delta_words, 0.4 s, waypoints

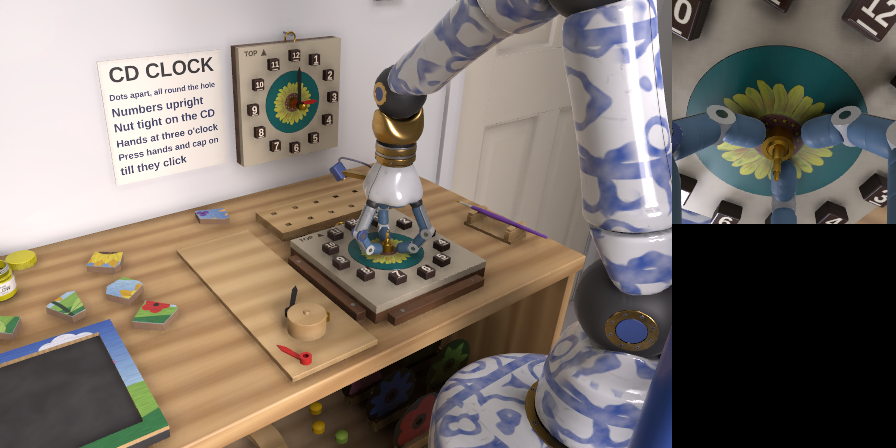R 95 458 802, 0 100 -1, 81 0 59, 28, tips 0 -22 132, 19 11 132, -19 11 133. Base. Camera 489, 1 46 89, 100 -3 0

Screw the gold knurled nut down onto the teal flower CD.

R left 1 up 1 near 1 tipaway 0 close 8t500503500i496498500m504498500 B500500500
